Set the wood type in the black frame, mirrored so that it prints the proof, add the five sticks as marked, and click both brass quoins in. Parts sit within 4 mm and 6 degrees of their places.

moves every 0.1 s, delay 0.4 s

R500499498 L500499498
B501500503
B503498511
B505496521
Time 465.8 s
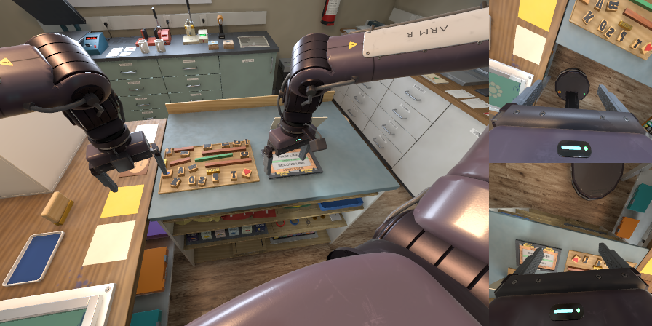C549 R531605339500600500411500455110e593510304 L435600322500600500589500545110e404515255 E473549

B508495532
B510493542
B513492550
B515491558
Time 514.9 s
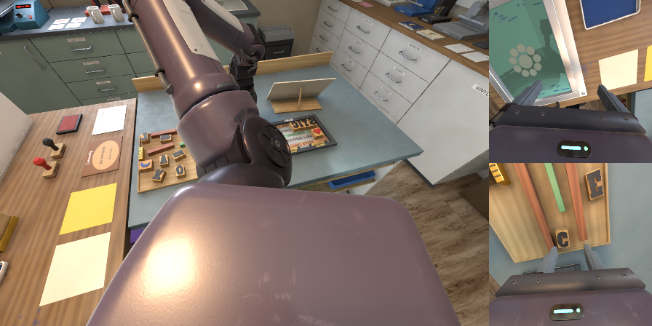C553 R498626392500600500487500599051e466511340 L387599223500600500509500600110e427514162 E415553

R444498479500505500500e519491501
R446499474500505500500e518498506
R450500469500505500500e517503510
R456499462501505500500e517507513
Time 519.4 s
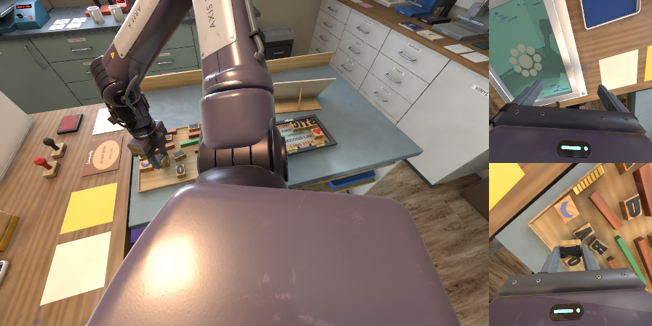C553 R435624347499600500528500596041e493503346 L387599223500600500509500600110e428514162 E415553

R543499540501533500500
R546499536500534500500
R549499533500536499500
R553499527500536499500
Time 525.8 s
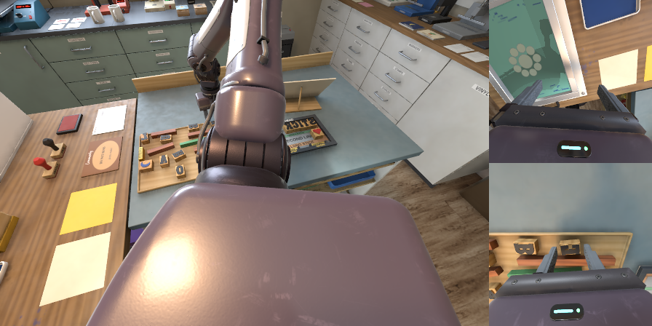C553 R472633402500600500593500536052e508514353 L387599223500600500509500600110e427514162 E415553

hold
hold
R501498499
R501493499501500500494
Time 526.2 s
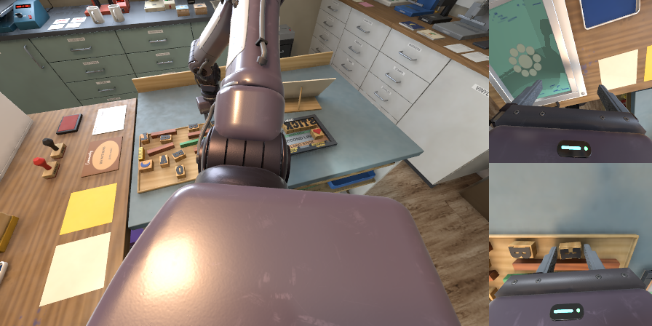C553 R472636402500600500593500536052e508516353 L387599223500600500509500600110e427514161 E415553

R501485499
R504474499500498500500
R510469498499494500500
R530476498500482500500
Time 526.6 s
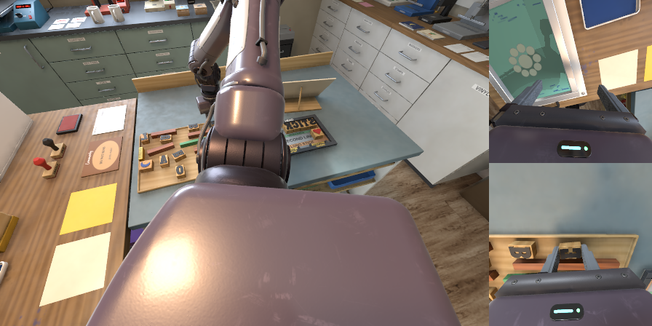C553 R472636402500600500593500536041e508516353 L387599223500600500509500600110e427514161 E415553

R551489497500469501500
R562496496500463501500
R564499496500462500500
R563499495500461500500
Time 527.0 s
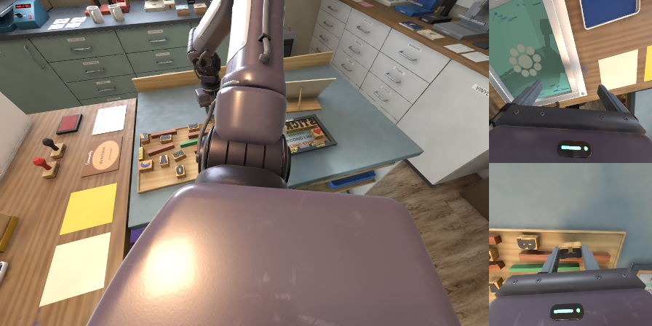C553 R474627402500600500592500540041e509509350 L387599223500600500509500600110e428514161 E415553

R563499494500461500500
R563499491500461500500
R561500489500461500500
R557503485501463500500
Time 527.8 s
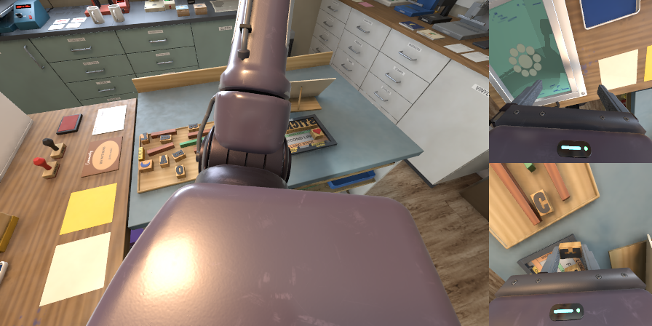C553 R526624397499600500504500600041e513499341 L387599223500600500509500600110e427514162 E415553

R500502499
hold
hold
hold
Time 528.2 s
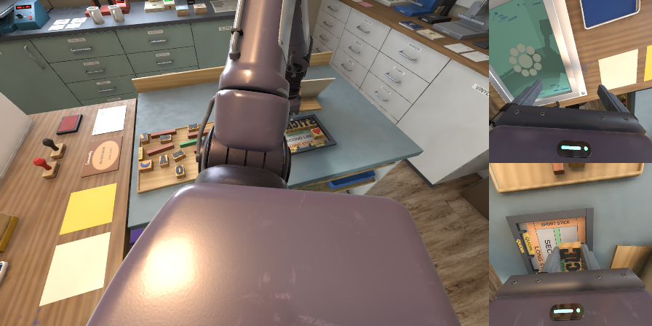C553 R539628393500600500473500596041e513502344 L387599223500600500509500600110e427514162 E415553

hold
R500503500
R500508499500499501500
R501513499
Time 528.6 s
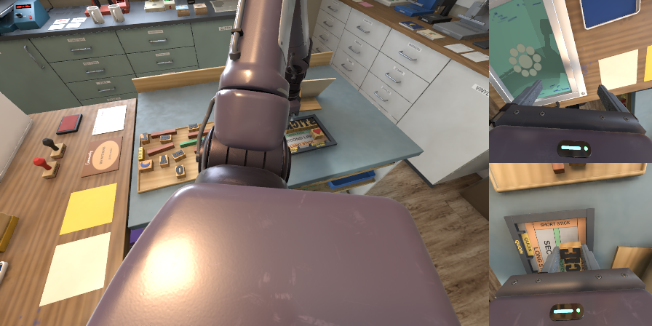C553 R539629393500600500473500596041e514502344 L387599223500600500509500600110e427514162 E415553

R502516499500500500500
R502512500
R503505500500500500510
R503500499500500500506
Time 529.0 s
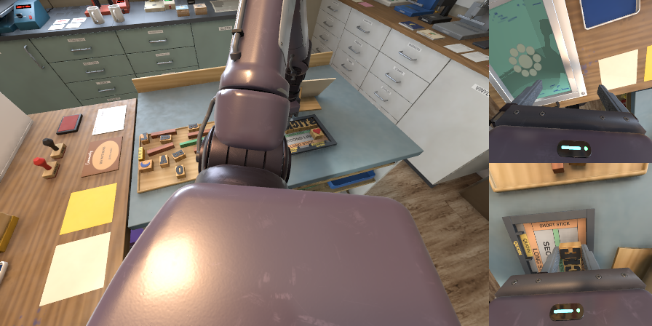C553 R539631393500600500472500596041e514503345 L387599223500600500509500600110e427514162 E415553

hold
hold
hold
hold
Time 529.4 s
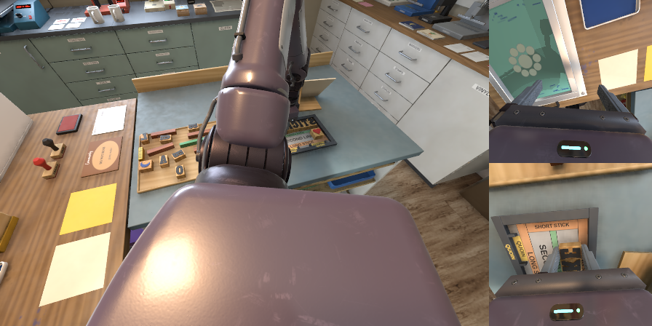C553 R540636393500600500472500596041e515507347 L387599223500600500509500600110e427514162 E415553

R500498499
R500494499
R500487499
R495478500500502500500
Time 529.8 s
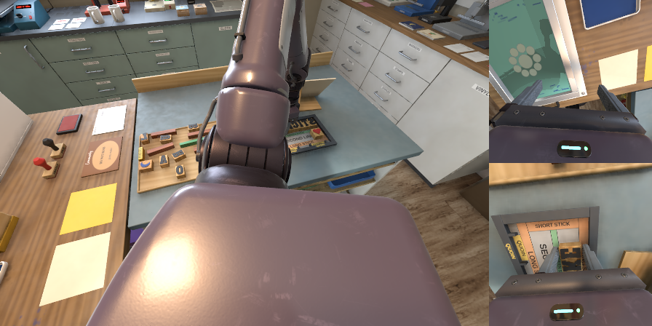C553 R540636393500600500472500596047e515507347 L387599223500600500509500600110e427514162 E415553

R486473500500505500503
R468480502500510500500e494484487
R452492503500515500500
R444499504500517500500
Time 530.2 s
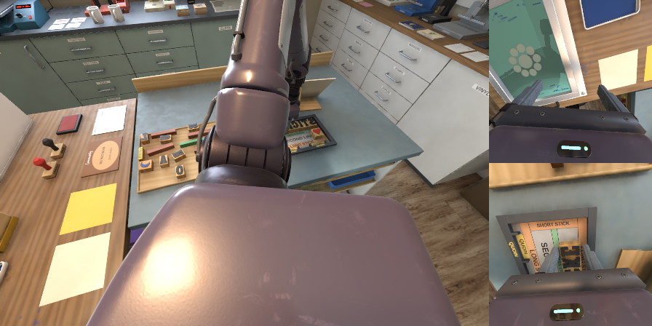C553 R539632393500600500473500596047e514505346 L387599223500600500509500600110e427514162 E415553

R443500504500518500500
R443499502500519501500
R444499501500518501500
R444499499500518500500
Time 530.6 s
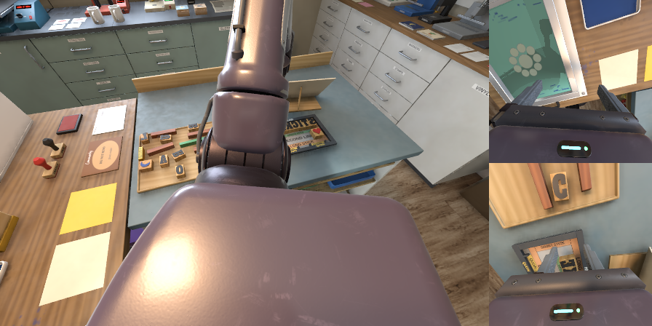C553 R523625395500600500490500599050e512498341 L387598223500600500509500600110e427514162 E415553

R443499497500519500500
R443498495500519500500
R444499492500519500500
R445499487500520500500
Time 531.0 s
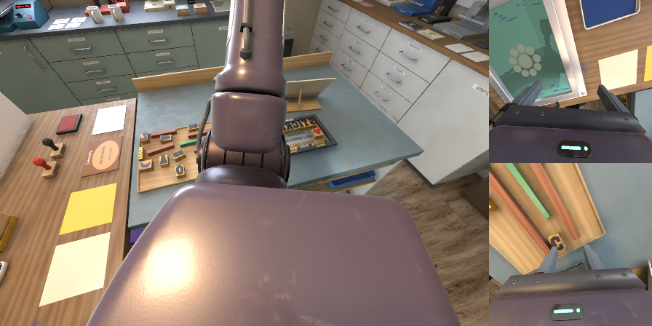C553 R498625396500600500518500598050e508498341 L387598223500600500509500600110e427514162 E415553

R447499482501520500500
R453498473501519501500
R459498462500518501500
R468498454500516500500
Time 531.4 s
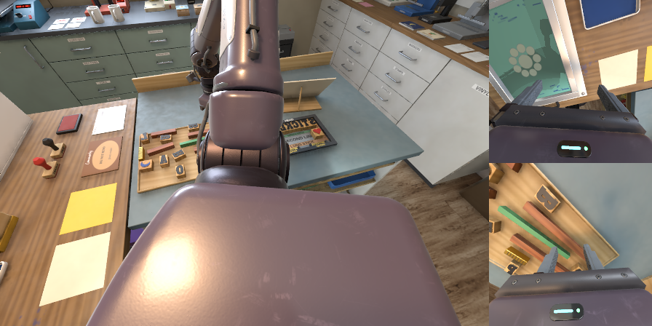C553 R472625393500600499546500589050e504501344 L387598223500600500509500600110e427514162 E415553

R476500448500514500500
R481502448500513501500
R484504454500511500500
R491507472500507500500
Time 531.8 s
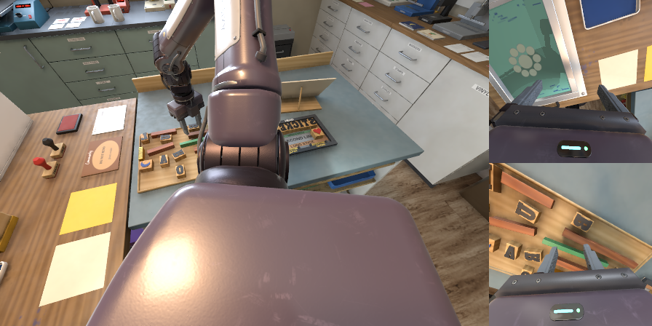C553 R452625380500600500569500572050e501504346 L387598223500600500509500600110e428513161 E415553

R497509489
R500506498
hold
hold
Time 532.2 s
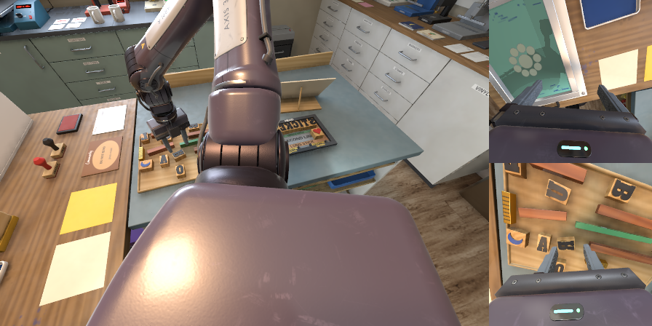C553 R443627360500600501581500559050e501506348 L387598223500600500509500600110e428513162 E415553

hold
hold
hold
R501502499499500500500
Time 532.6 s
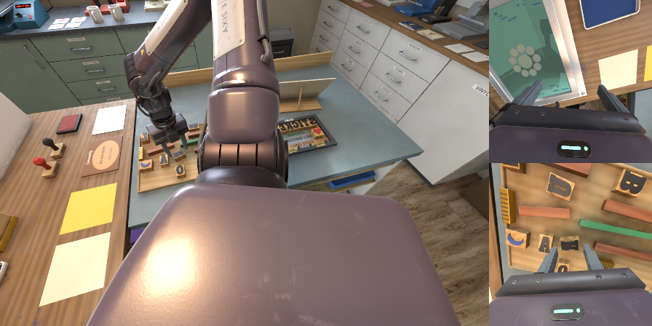C553 R443629359500600500582500558050e500508349 L387598223500600500509500600110e428513162 E415553

R501505498
R501509498
R502512499
R502512499
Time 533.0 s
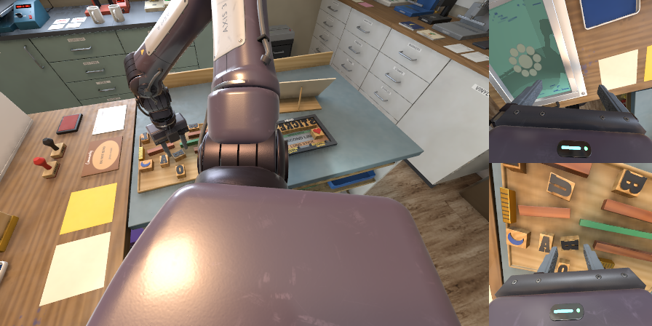C553 R443629359500600500581500558050e500508349 L387598223500600500509500600110e428513162 E415553

R501510499500500500485
hold
hold
R501499499
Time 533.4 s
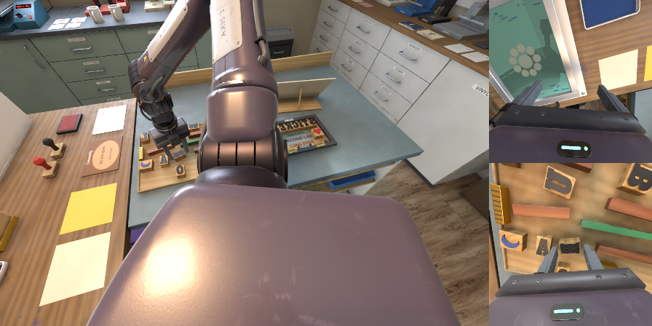C553 R443634359500600499582501558050e498511351 L387598223500600500509500600110e428513162 E415553

hold
hold
R501498499
R501494499501500500494e497495497
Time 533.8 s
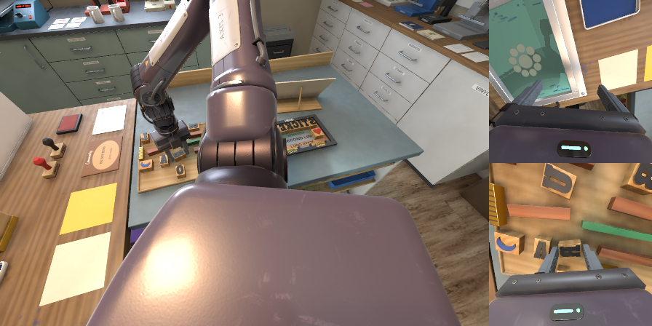C553 R443636359500600499582501558042e497513352 L387598223500600500509500600110e428513162 E415553

R502487499
R502477499
R503470504500502500500
R510476522500509500500
R517486539499517500500
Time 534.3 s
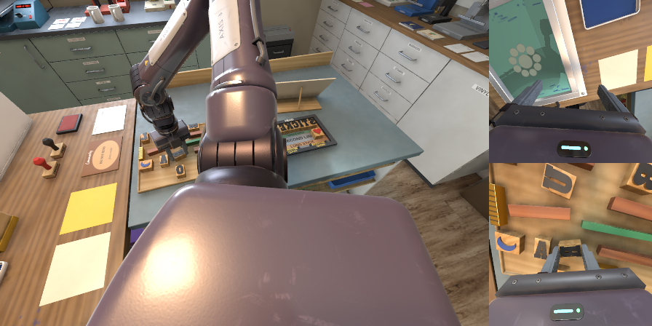C553 R443635359500600500582500558041e497512351 L387598223500600500509500600110e428513162 E415553

R523494548499521500500
R527498550500523500500
R532499547501526500500
R536499543501528499500
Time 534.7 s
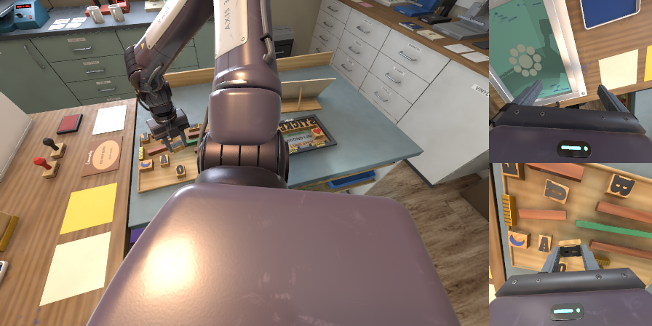C553 R445625363500600500585500553041e502506348 L387598223500600500509500600110e428513162 E415553

R542499537501530499500
R548499531500532500500
R553499522500532500500
R555499514501532500500
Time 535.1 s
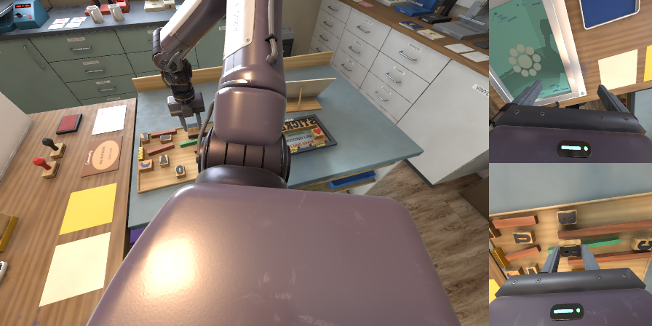C553 R456624384499600499598501520041e508508349 L387598223500600500509500600110e428513161 E415553

R557499503501531500500
R558498495500530499500
R557498489500529499500e524492485
R556499487500529500500
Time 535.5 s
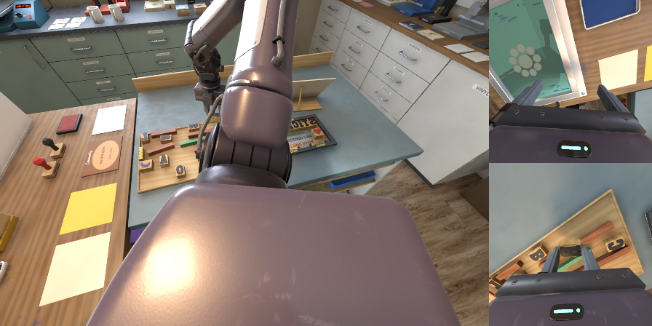C553 R477624399500600499596500472041e516509348 L387598223500600500509500600110e428514161 E415553

R557499486500528500500
R556500486499527500500
R552504487499525499500
R544507489500522499500
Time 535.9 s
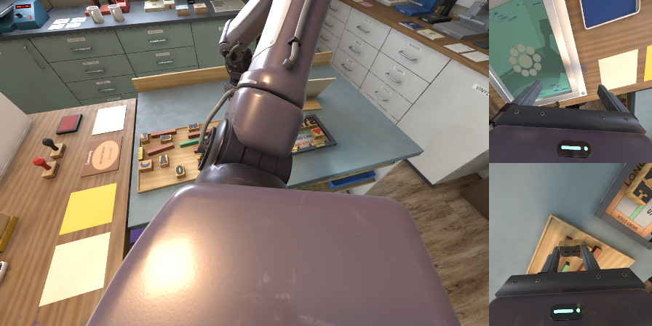C553 R501624398500600500573500432041e529507342 L387598223500600500509500600110e427514161 E415553

R526509493500513500500
R510508497500505500500
R502505499
hold
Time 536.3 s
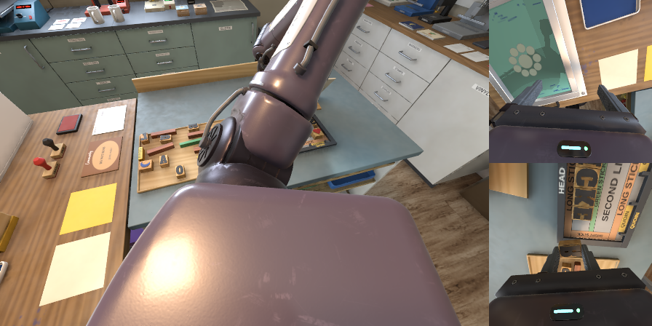C553 R525625392500600499539499408041e540505335 L387598223500600500509500600110e427514162 E415553

hold
hold
hold
hold
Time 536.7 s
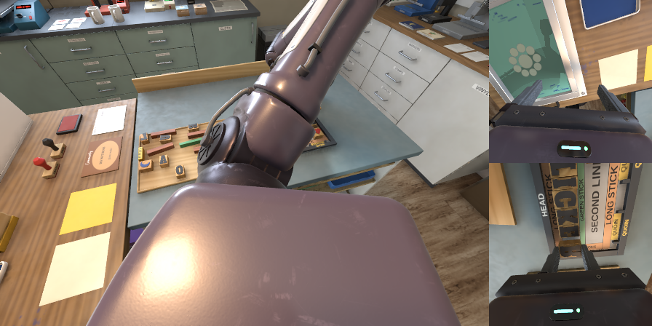C553 R532629391500600499527499404041e543507334 L387599223500600500509500600110e427514162 E415553

R500504499
R499508498501499500500
R500513498
R501516499
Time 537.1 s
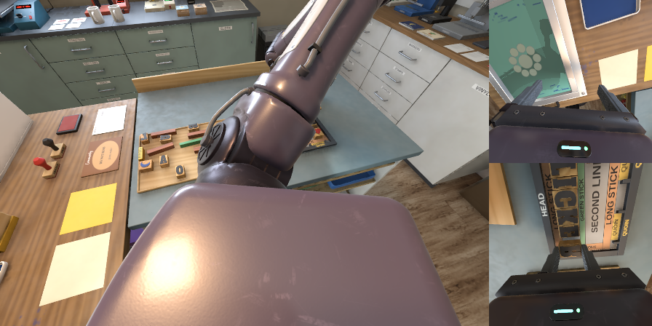C553 R532629391500600499527499404041e543507334 L387599223500600500509500600110e427514162 E415553

R502512500
R503505500500500500510
R503500499500500500506
hold
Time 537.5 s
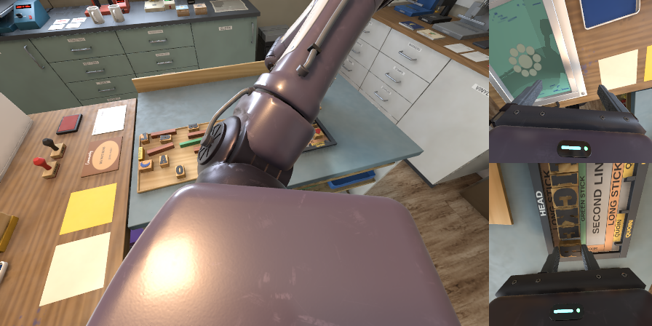C553 R532632390500600500528500404041e543509335 L387599223500600500509500600110e427514162 E415553

hold
hold
hold
hold
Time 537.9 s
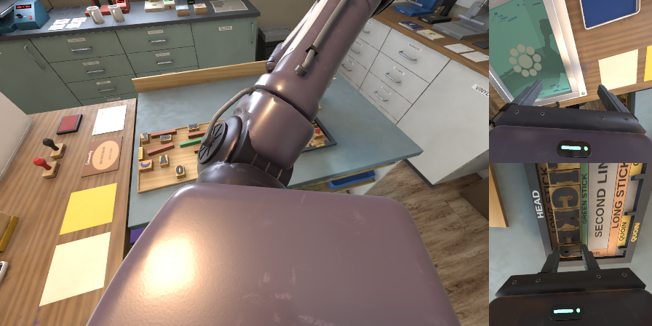C553 R532635391500600500528500404041e543511337 L387599223500600500509500600110e427514162 E415553

R501494499
R500487500500499500500
R496479502500494500500
R489475505500486500505
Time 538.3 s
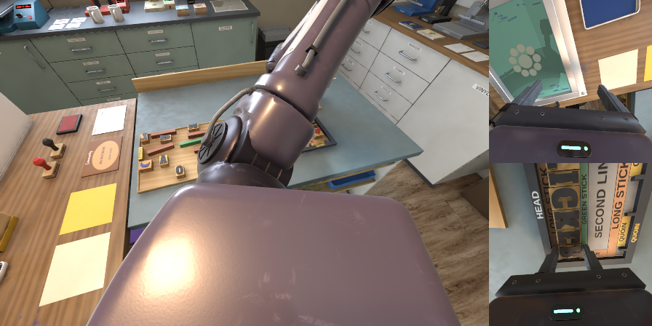C553 R532636391500600500528500404047e543511337 L387599223500600500509500600110e427514162 E415553

R479482510500472500500
R469493514500459500500
R465500515500454500500
R465500511500454501500
